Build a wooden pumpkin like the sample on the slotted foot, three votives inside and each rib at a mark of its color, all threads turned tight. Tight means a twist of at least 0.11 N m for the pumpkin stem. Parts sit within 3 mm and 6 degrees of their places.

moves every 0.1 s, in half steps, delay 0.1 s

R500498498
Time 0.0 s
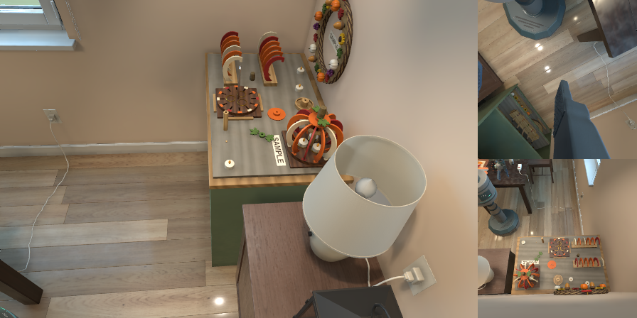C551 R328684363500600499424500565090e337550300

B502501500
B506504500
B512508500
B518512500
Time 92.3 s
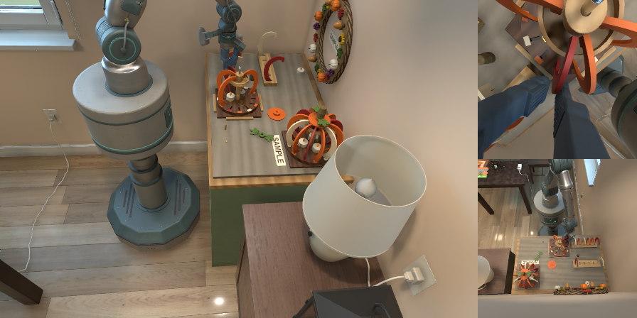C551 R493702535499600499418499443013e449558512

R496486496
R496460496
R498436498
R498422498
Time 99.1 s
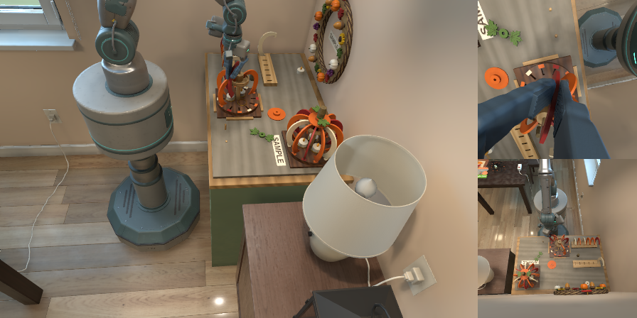C551 R497686496498600501409498541005e435549490

R496558500
R498528500
hold
hold
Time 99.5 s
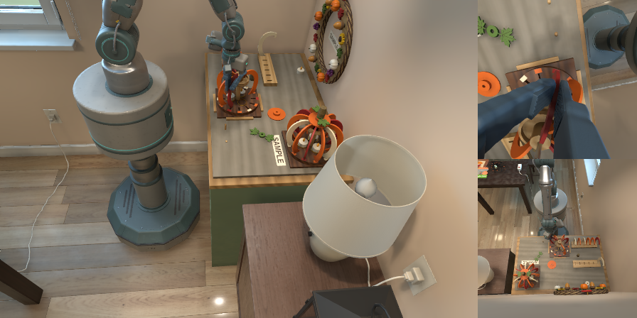C551 R497697496499600500409498541005e446553491

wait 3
R498498500
hold
hold
R498500502
R496504502
R496506502502500500500
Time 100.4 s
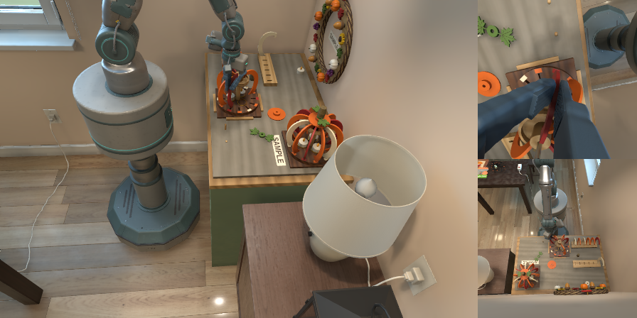C551 R497697496499600501409499541005e446553491

R496506502
R498506500
R498506500
R498508500
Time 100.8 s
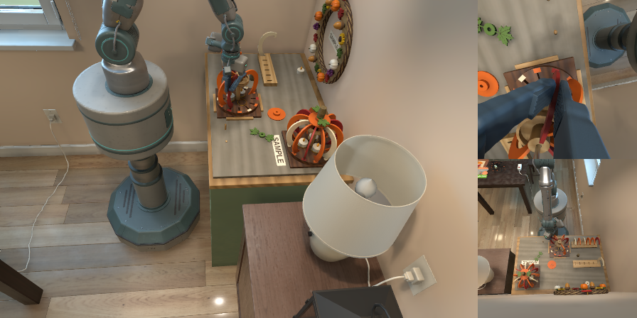C551 R497699497499600501409498541005e447554491

R498508500
R498498500
hold
hold
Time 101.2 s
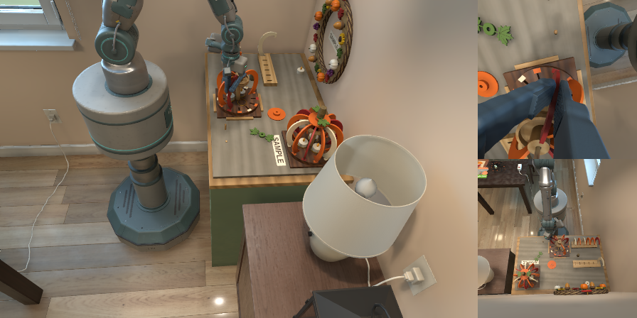C551 R497699497499600502409498541005e448554491

hold
hold
hold
R496494500
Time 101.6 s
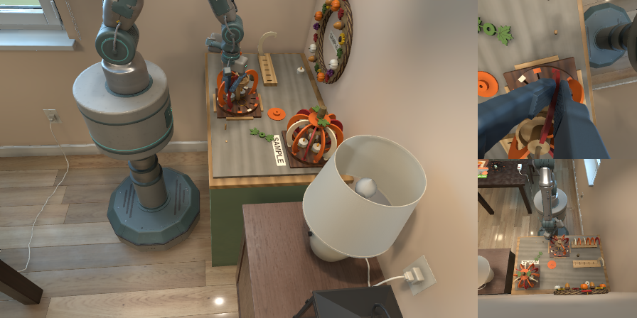C551 R497699497499600501409498541005e448554491

R496490500
hold
hold
hold
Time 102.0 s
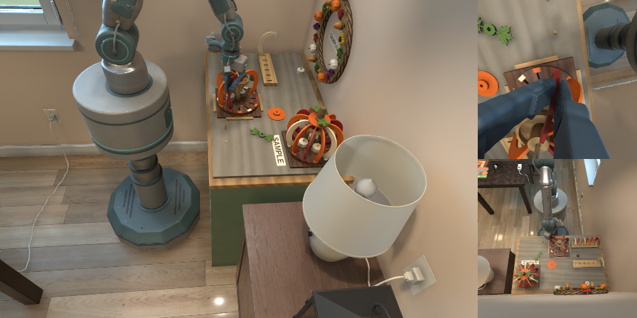C551 R497698497499600501409498541005e447554491

R500498498
R500498498502502498500
R498502498504502498500
R498506498
R498508500
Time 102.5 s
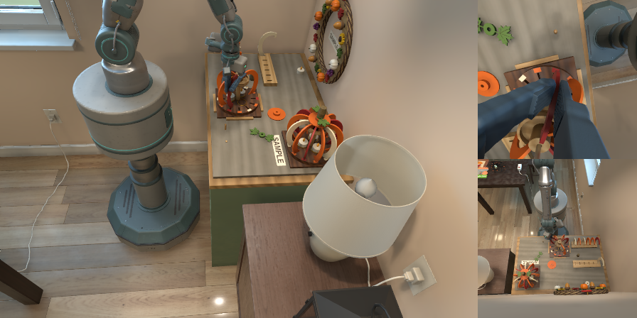C551 R497699496499600503409498542005e447554491

R498508500
R498510500
R498498500
hold
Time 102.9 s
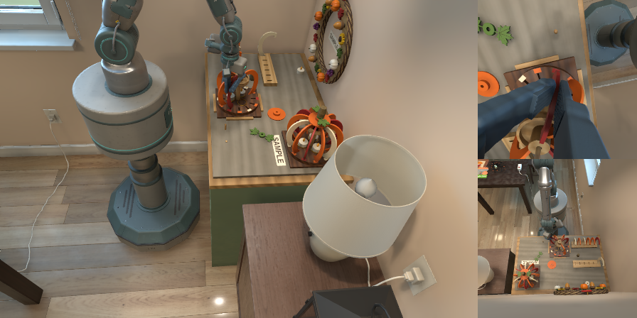C551 R497699496500600504409498542005e448554491

hold
hold
hold
R498498500
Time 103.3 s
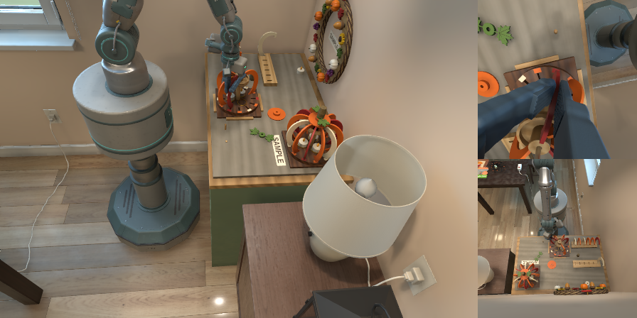C551 R497699496500600503409498542005e448554491

R498496500
R498492500
R498488500
hold
hold
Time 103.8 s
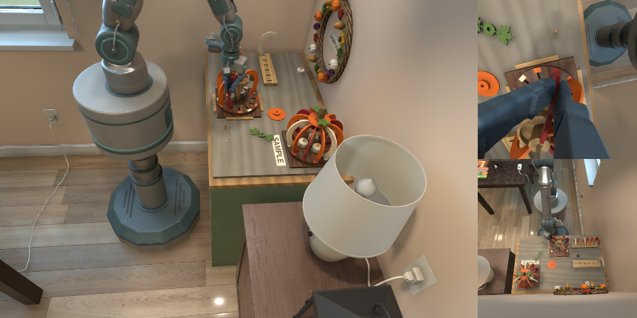C551 R497698496499600503409498542005e447554491

hold
R498498500502500498500
R498498498508498495500
R498500496510498495500
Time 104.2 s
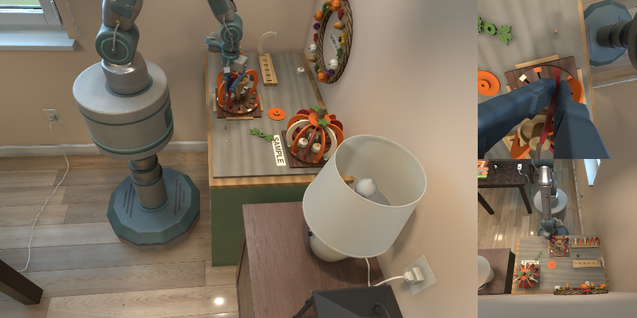C551 R497698497500600503409498542005e446553491

R498502496506500497500
R498504498
R498506500
R498506500
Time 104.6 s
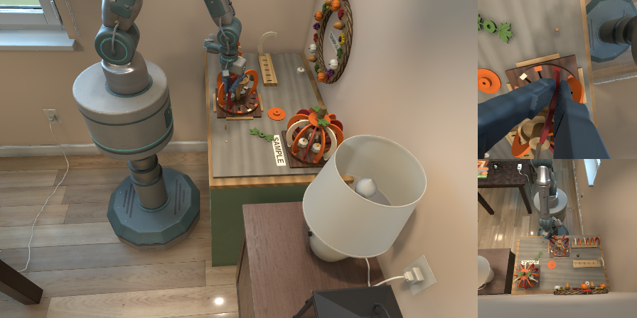C551 R497699496502600508409499542005e446553489

R496508500
R496508500
R498498500
hold
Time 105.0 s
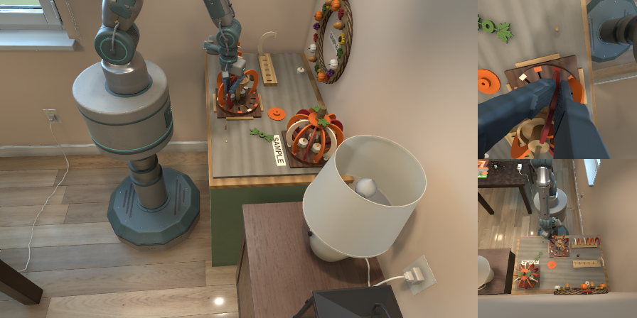C551 R497700496503600508409499542005e447554489

hold
hold
hold
hold
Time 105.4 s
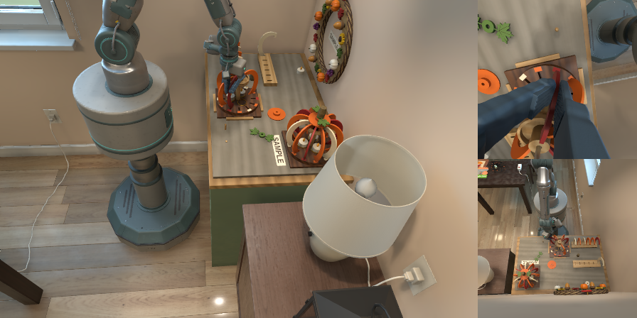C551 R497700496502600508409499542005e447554489

R496492500
R496488500
R498488500
hold
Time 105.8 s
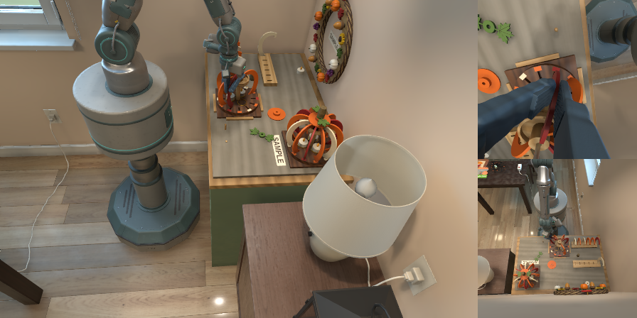C551 R496699496502600508409499542005e446553489

hold
hold
hold
R498500502502500498500
R498502502504502498500
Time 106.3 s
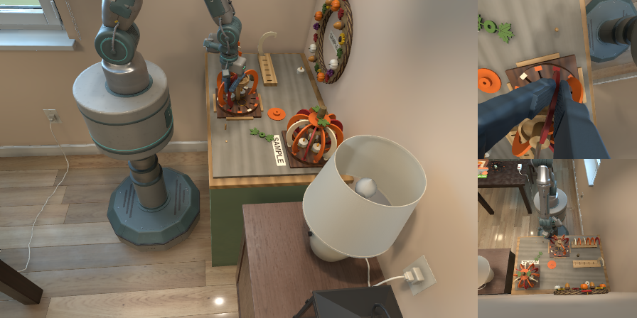C551 R497698496502600508409499542005e446553489

R496506500
R496508500
R498508500
R498508500
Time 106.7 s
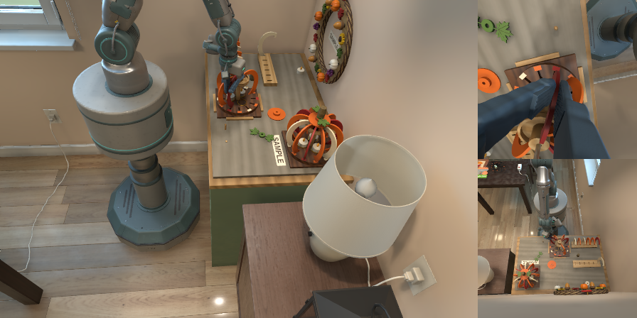C551 R496700496503599510409499542005e447554489

R498498500
hold
hold
hold
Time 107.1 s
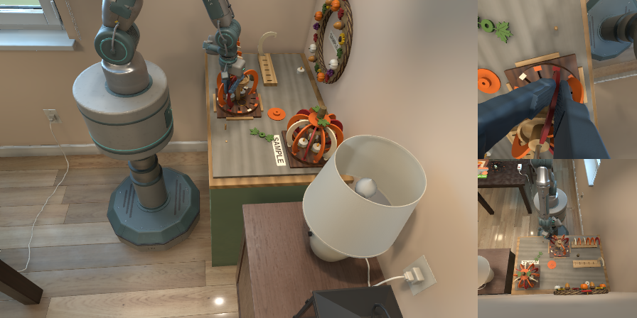C551 R497700496503599510409499542005e447554489

hold
hold
R498492500
R498486500
hold
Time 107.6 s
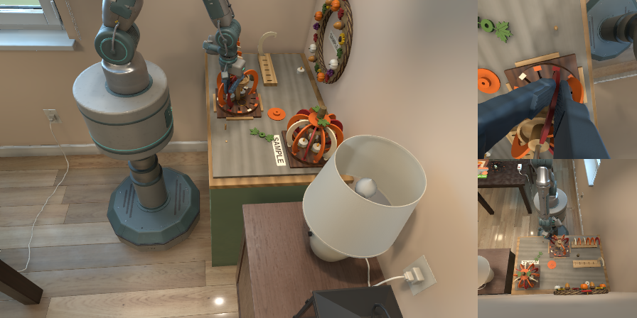C551 R497700496503600509409499542005e447553489

R498494500
hold
hold
hold
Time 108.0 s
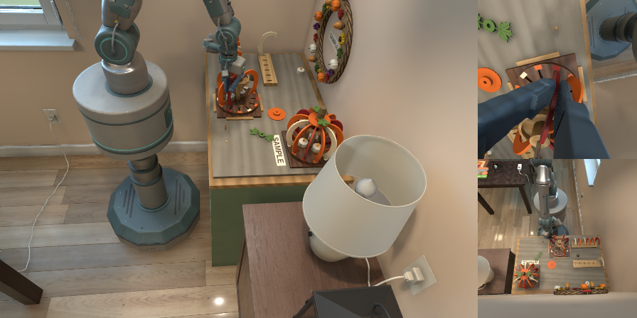C551 R497698496503600510409499542005e445553489

R498500500494498503500
R498500500490498505500
R498502500492500503500
R498502498
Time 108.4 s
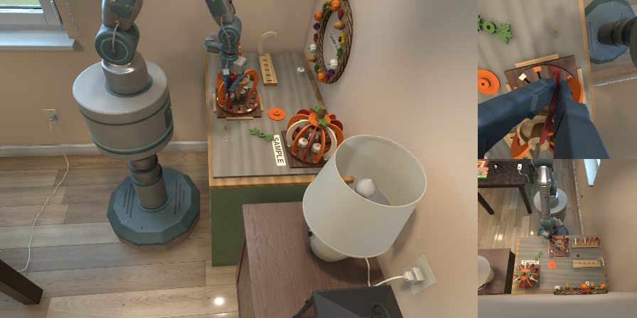C551 R497699496501600505409498542005e446553490

R498504498
R498506500
R498508500
R498512500
